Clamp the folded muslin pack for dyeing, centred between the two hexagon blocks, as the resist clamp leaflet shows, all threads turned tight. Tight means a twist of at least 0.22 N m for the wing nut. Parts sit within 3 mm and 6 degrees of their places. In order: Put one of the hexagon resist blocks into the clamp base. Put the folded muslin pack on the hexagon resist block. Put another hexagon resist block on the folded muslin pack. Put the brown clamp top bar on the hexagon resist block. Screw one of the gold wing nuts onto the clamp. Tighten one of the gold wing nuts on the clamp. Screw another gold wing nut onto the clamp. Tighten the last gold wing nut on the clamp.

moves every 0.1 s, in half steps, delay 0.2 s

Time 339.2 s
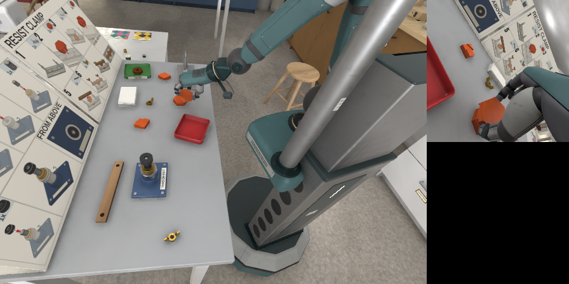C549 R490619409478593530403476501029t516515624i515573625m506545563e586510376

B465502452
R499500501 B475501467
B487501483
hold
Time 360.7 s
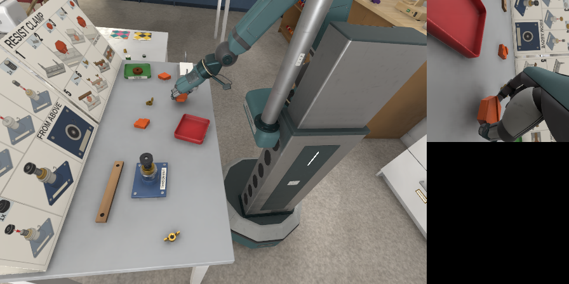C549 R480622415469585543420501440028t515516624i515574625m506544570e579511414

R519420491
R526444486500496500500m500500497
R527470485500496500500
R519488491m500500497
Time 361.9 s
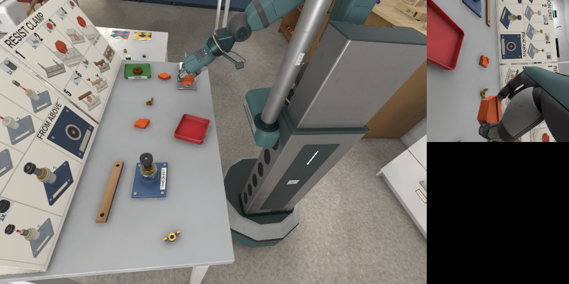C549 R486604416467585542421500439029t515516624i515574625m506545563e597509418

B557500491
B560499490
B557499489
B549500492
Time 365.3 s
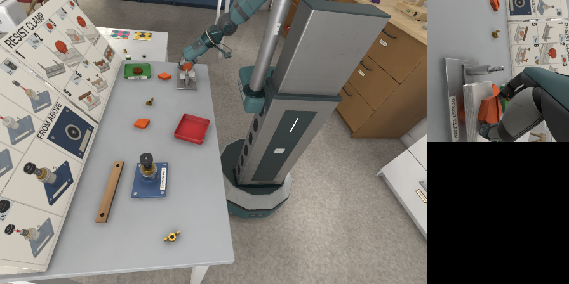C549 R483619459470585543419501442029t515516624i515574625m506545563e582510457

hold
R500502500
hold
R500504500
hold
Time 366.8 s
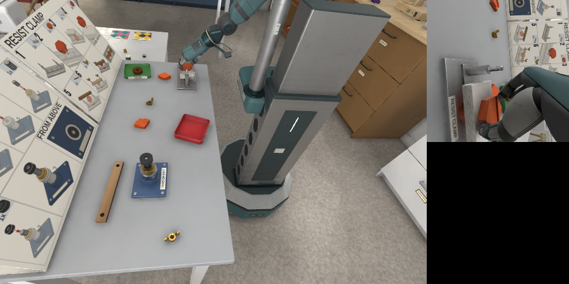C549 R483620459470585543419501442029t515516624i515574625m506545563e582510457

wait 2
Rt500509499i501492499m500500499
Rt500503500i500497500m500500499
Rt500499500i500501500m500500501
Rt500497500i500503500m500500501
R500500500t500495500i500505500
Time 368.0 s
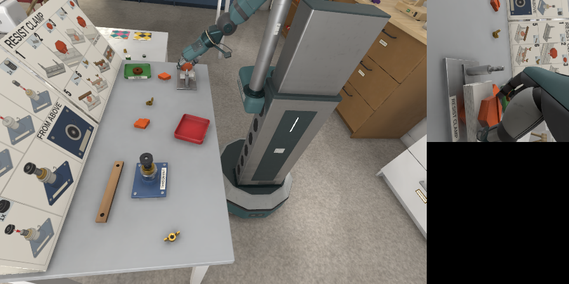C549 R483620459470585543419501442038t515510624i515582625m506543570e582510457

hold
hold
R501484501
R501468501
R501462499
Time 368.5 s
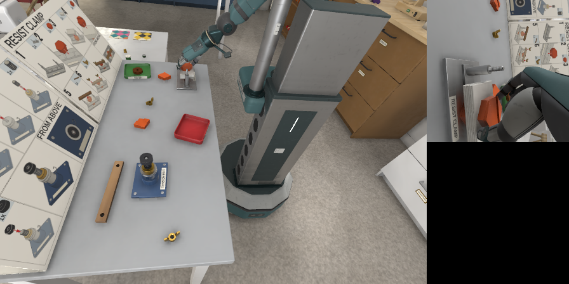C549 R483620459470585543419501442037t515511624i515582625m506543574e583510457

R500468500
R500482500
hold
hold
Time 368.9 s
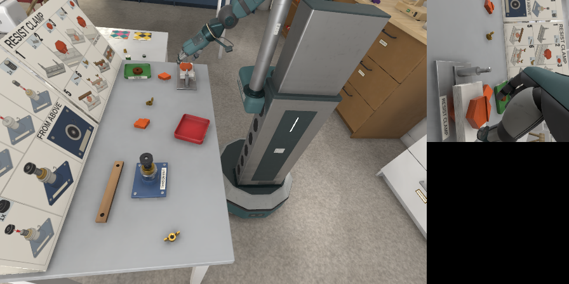C549 R483613459470585543419501442037t515511624i515582625m506543574e588509457

hold
Ri500501500
Rt500495501i500507501
Rt500487500i500515500
Rt500481499i500519498
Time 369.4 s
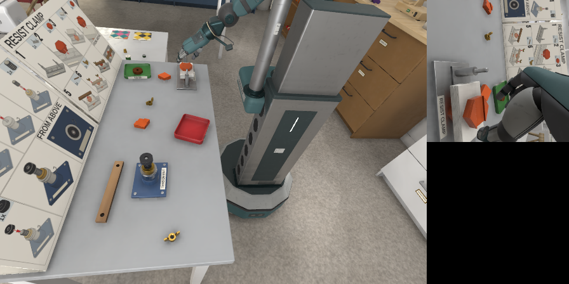C549 R483612459470585543419501442040t515510625i515585626m506543574e588509457

Rt500482498i500516498
hold
hold
hold
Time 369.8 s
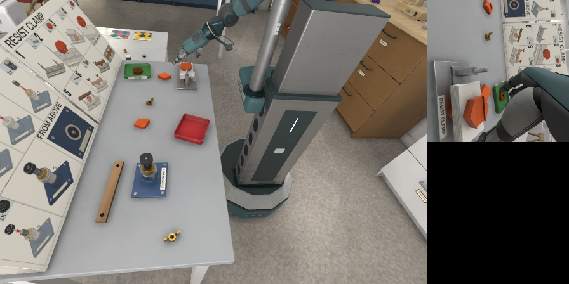C549 R483612459470585543419501442071t515489623i515606624m506543574e588509457

hold
R493474501
R480452502t500511501i500495501
R453444506499504501500t500517500i500488501
R426452510497506500500t500515498i500487501
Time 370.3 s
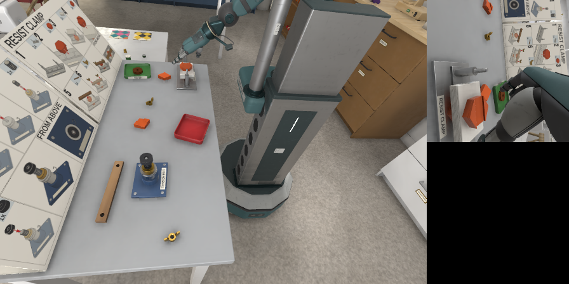C549 R481609459470585543419501442071t515488623i515604624m506543574e590509457

R408468513497506500500t500511493i500492499
R402480513499506501500t501512485i500491489
R399488513499504501500t501510486i501489484
R398494512497504503500t501510490i501490484
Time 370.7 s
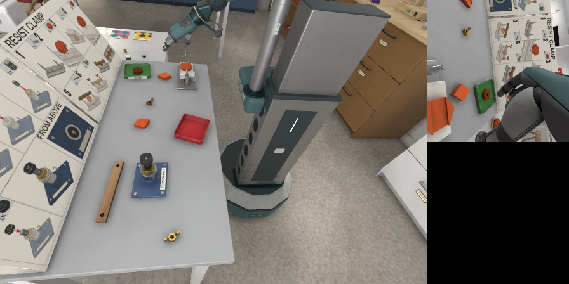C549 R466600461472586542417500445044t515508619i515589625m506543574e578511457

R398498512497506503500t500504495i501492491
R398500512497506503500t500504498i500497497
R402500513497504503500i500497499
R411500511497504503500t500502500
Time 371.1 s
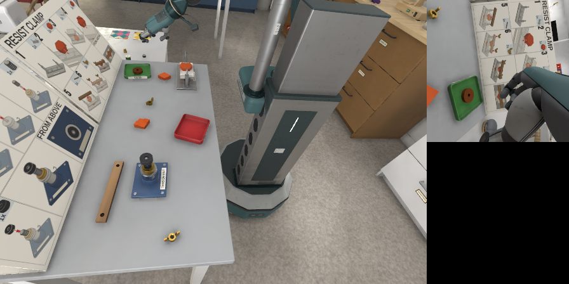C549 R445599464473587542415499448026t516519607i516575608m506543574e560516458

R432500507t500500501i500499500
R452500505t500501500i500498500
R476500504500500503500t500499500i500500501
R493500501t500501499i500498499
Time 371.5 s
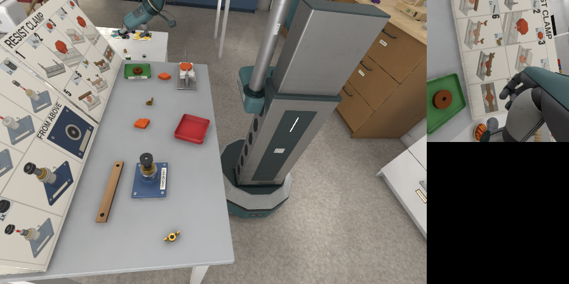C549 R428599466474588541413498450024t516520607i516574607m506543574e547523459

Rt501500500i500501500
hold
hold
B495500500
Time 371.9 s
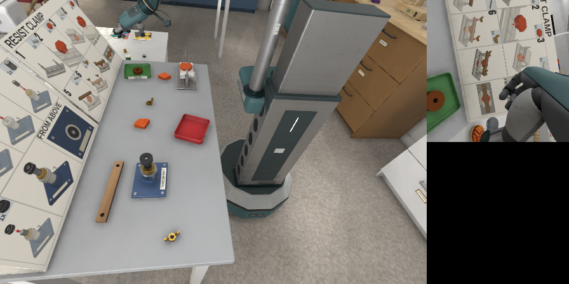C549 R426599466474587541413497450023t517521606i517573607m506543574e547523459

Rt499500500 B487500500
B477500501
B468500501
B460500502
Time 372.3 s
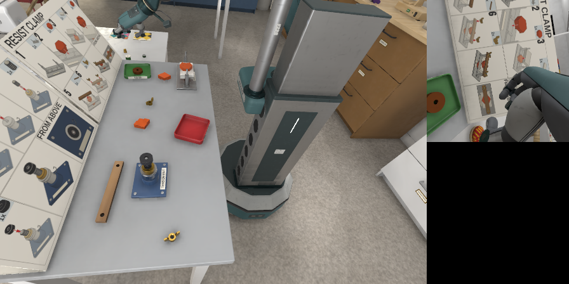C549 R426599463473587541413497450023t517521606i516574608m506543574e547523454

B452500502
B444500502
B438500502
B434500502
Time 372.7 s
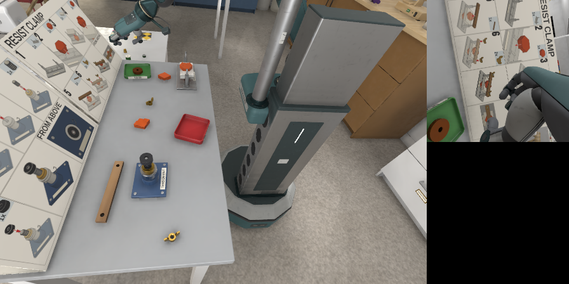C549 R427599445473587541413497450023t516521606i516574608m506543574e548523435

B431500502
B428500502
B427500502
B427500501
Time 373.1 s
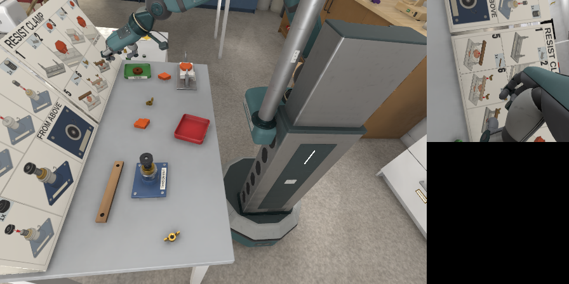C549 R429599417473587541414497450023t516521606i516574608m506543574e550523406

B430500501
B433500501
R500500500 B438500502
B443500502
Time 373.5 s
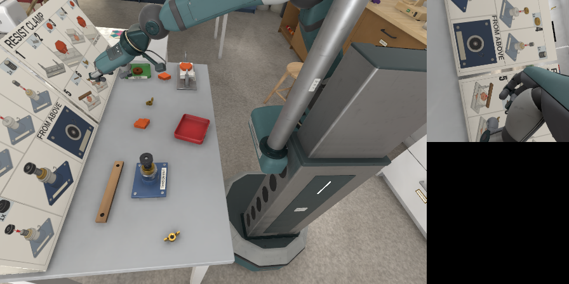C549 R431599386473587541414497449023t516521606i516574608m506543574e552523377

B450500501
B458500501
B466500501
B475500501
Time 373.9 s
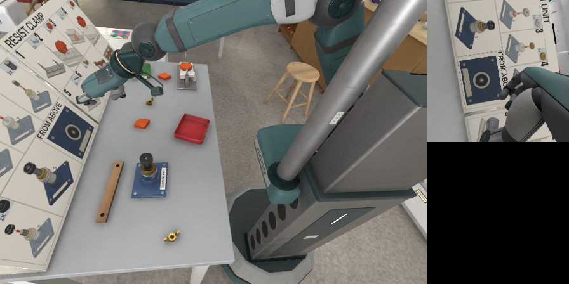C549 R433599363473587541414497449023t516521606i516574608m506543574e554523355

B484500500
B493500499
B494500496
B488500491
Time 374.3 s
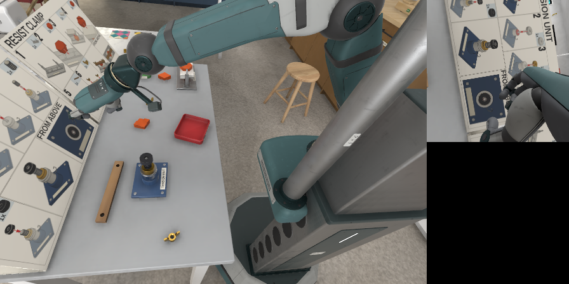C549 R434599352473587541414497449023t516521606i516574608m506543574e554523347

B479500486
B470500481
B462501476
R501500501 B454501471
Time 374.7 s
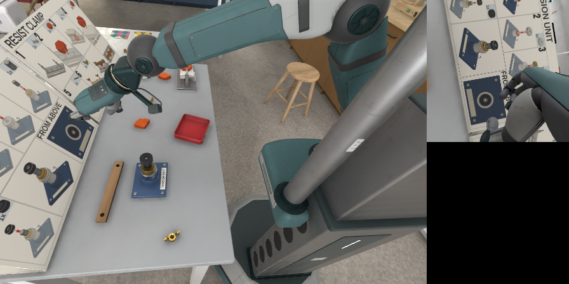C549 R435599351474587541413497451023t516521606i516574608m506543574e555523341

B447501468
B441502465
B437502460
B432502459
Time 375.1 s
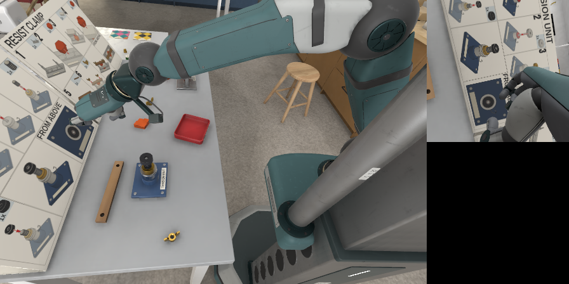C549 R438600346477587543409497459023t516521606i516574608m506543574e557523324

B429503457
B427503455
B426503455
B427503457
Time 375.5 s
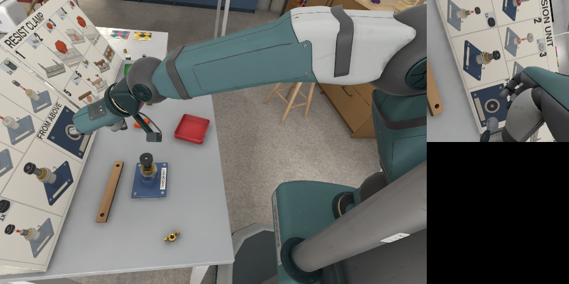C549 R441599338483587546404497471023t516521606i516574608m506543574e557523301

B428503456
B430503458
B434503460
B439502463
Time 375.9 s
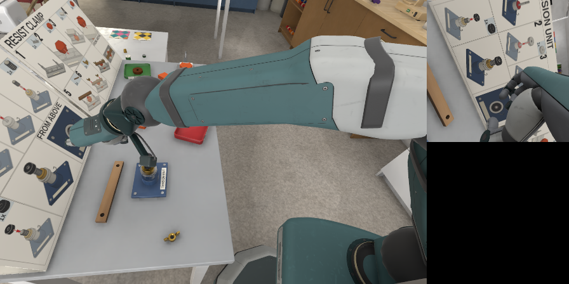C549 R444599328489587548402497483023t516521606i516574608m506543574e554523277

B444502467
B451502471
B458501474
B466501480
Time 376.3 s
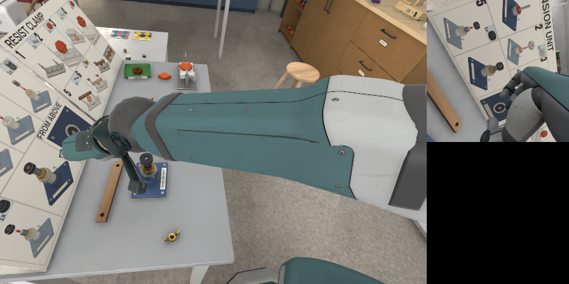C549 R445599320494587549400497494023t516521606i516574608m506543574e549523258

B474501485
R500498500 B482501490
B491500496
hold
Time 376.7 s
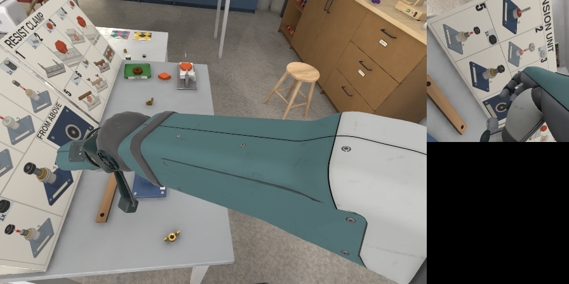C549 R445599315497587549400497499023t516521606i516574608m506543574e546523249

hold
hold
hold
R500522500499500499500 B500500500
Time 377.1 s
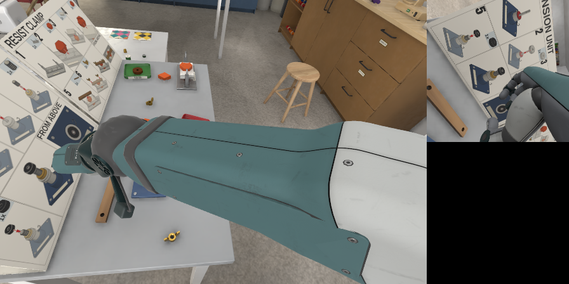C549 R445599314497587549400497499023t516521606i516574608m506543574e546523248

R500548500
R499572499497500497500
R499584499496500496500
R499588499
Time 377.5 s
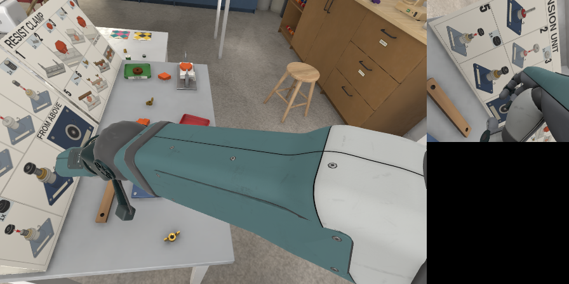C549 R445606314498588548400498499023t516521606i516574608m506543574e543525250

R499584499499500499500
R500568500
R501550499
R501526499
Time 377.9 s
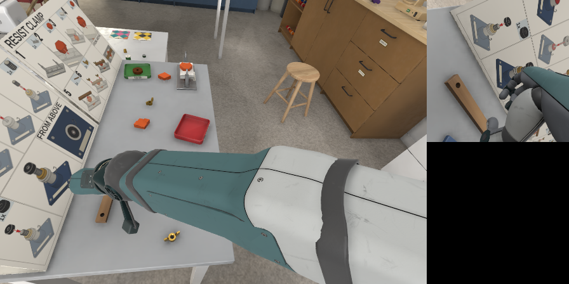C549 R444623314500589546400500500023t516521606i516574608m506543574e538531254

hold
R500500500
hold
hold
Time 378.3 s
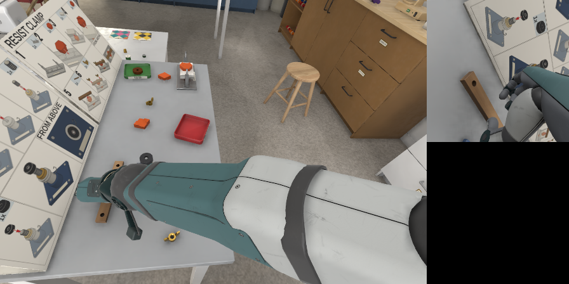C549 R444628314500588547400500500023t516521606i516574608m506543574e536532254

R499502499
R496506496
R494510494
R496510496
R496510496500498500500
R494510494
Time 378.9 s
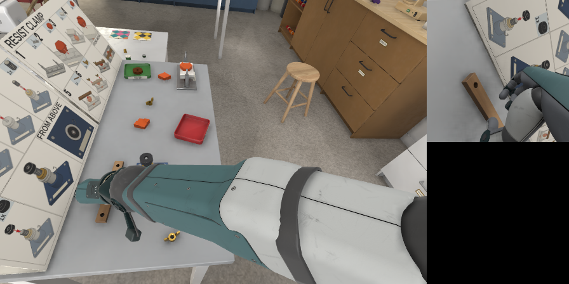C549 R444630313500589546400500499023t516521606i516574608m506543574e535533254

R494510494
R497510497
R499510499
R500512500
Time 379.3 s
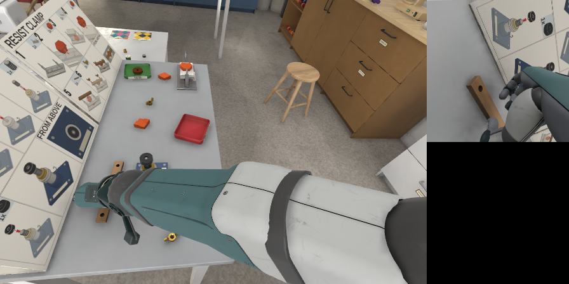C549 R442632312499589546400500499023t516521606i516574608m506543574e534534255

R500512500t501505500i501495500
R501510499
R501506499i501495500
Ri500495500
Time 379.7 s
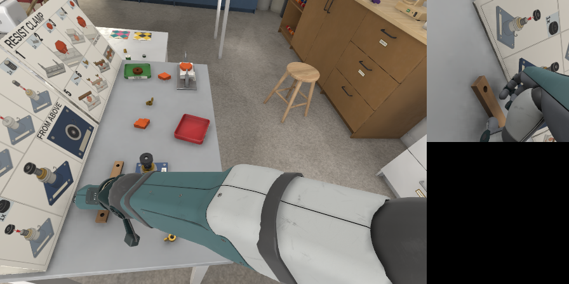C549 R442635312499589546400500499020t517523607i517571608m506543574e533535255

Rt500501500i500495500
Rt500502500i500495500
R500500500t500503500i500495500
Rt501504500i501495500
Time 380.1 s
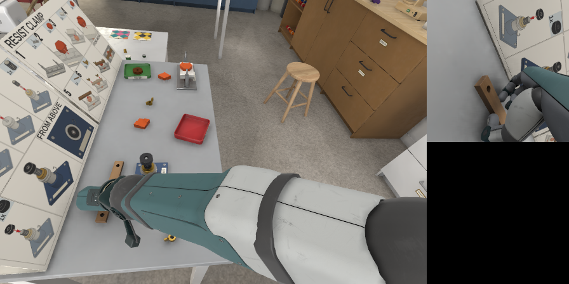C549 R442635312499589546400500499014t517526607i517565608m506543574e533535255

Rt500501499i500498499
R500488500t500505497i501495497m500500498
R500462500t501509496i502491495m500500497
R503430503t501510496i502490495m500500497
R508406506500502500500t501511495i502487494m500500497
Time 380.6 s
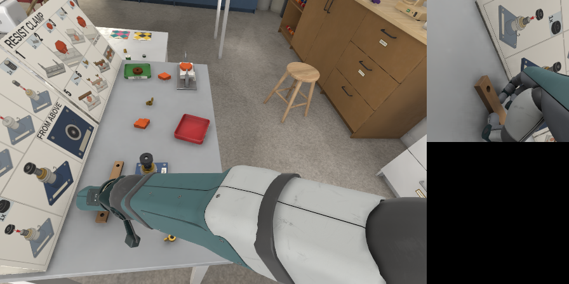C549 R442634312499589546400500499010t517528606i518563608m506543573e534534254

R517398515500504500500m500500497
R528398529501506499500t500511495m500500497
R543410542501508499500m500500497
R557428557501512499500
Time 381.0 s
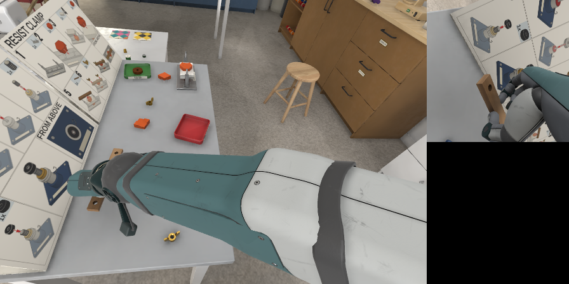C549 R445615314500589546400500500010t518529607i518563608m506543569e542526251

R568448565501514499500m500500497
R575468575503516500500
R577482578503516500500
R579494577503516500500m500501498
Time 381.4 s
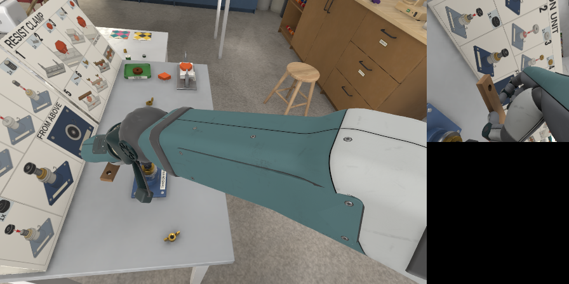C549 R457601326504588547400500509010t518529607i518563608m506544566e550522252

R572498570501514499500
R555500555501512499500
R536500538
R519500517
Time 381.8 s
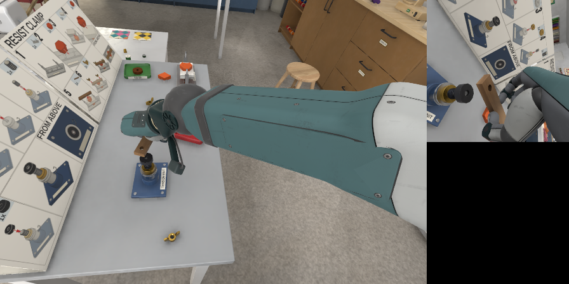C549 R472599340510587548402500520010t518529607i518563608m506544563e555521255

hold
R501500501500500500500
R501500501
B501500500
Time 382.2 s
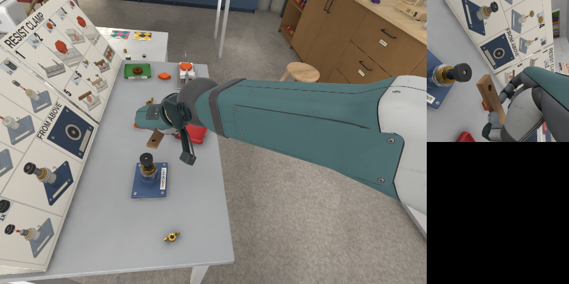C549 R475599343511587548402500522010t518529607i518563608m506545563e555521255

B506500502
B513500504
B520500506
B527500507
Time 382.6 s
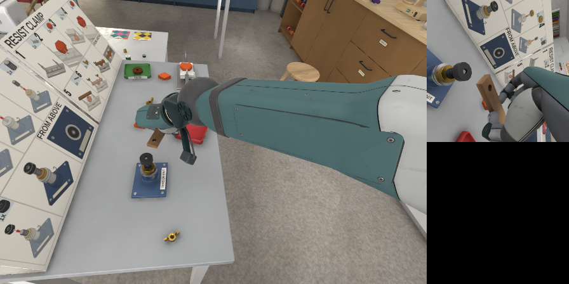C549 R475599344511587548402501521010t518529607i518563608m506545563e556521257

B534500509
B541500512
B547501514
B552501515
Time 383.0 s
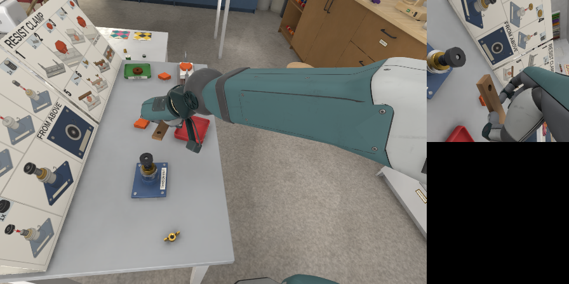C549 R477599353510587549402501519010t518529607i518563608m506545563e561521269

B557501515
B562501516
B566501519
B569501520
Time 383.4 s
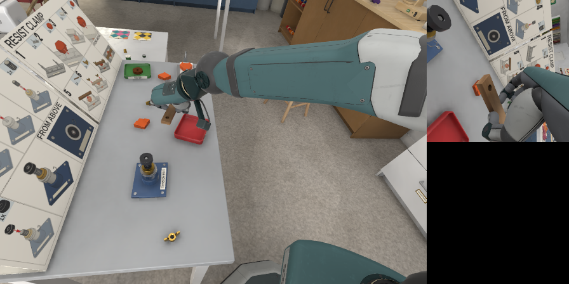C549 R480599369508587549401501515010t518529607i518563608m506545563e568521290

R499500499 B572501521
B574501521
B575502522
B576502522
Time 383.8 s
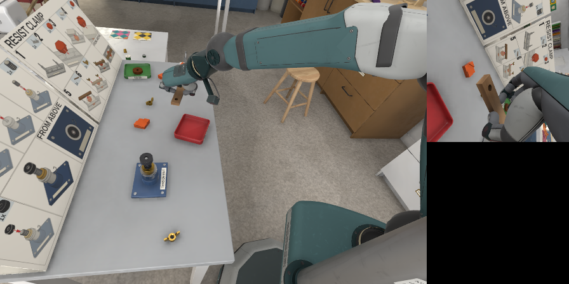C549 R483599389505587549400500509010t518529607i518563608m506545563e575521316

B575502520
B574501519
B573501520
B571501520
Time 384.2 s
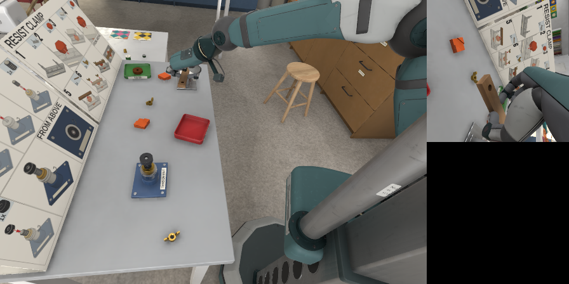C549 R485599411502587549400500503010t518529607i518563608m506545563e582521344

B567501520
B563501519
R500498500 B559501517
B555501515
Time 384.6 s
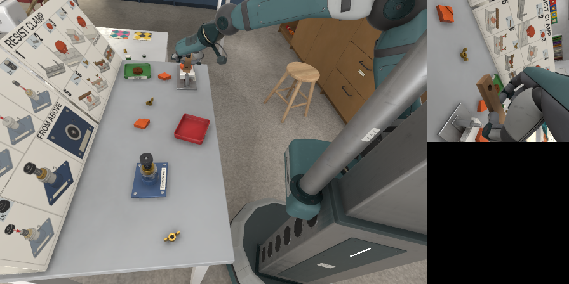C549 R485599432499587549400500497010t518529607i518563608m506545563e586521370

B550501514
B543501512
Rt499511495i503487493 B537501510
B530501507
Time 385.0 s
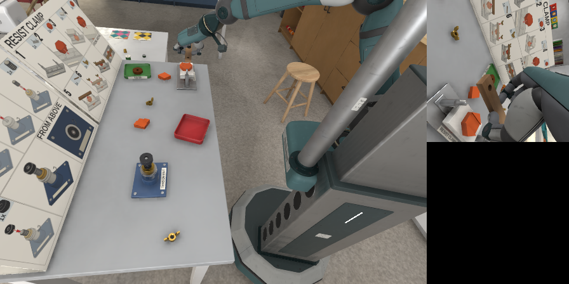C549 R485599448497587549400501492010t518529607i518563608m506545563e588521389

B523500505
B515500503
B509500503
hold
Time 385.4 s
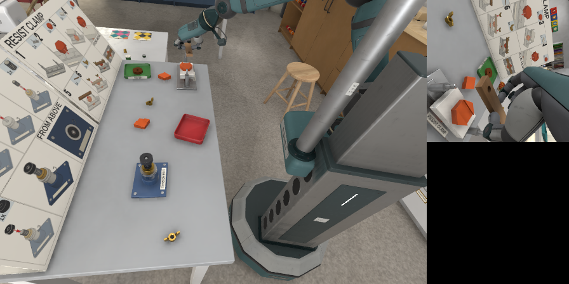C549 R485599457496587549400501491010t517529607i519563608m506545563e589521398

hold
hold
R499502493497504506500 B500500500
R498508486496508510500
